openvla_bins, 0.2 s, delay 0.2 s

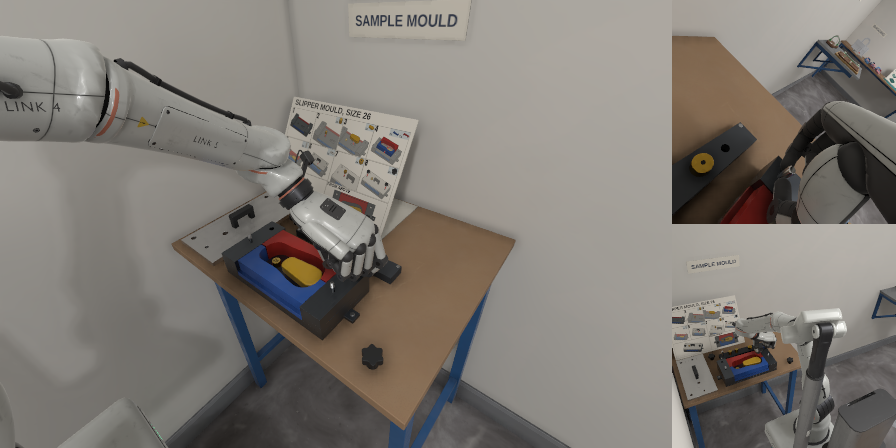R 35 101 649, 12 82 56, 90 15 -41, 3, tips 24 48 154, 26 81 156, 9 64 89, -14 61 79, -31 59 72. Base. Camera 525, -6 -80 -59

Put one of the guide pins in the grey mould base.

128 120 122 128 128 128 48 128 126 128 128 126 129 128 127 133 128 126 129 128 127 131 128 128 128
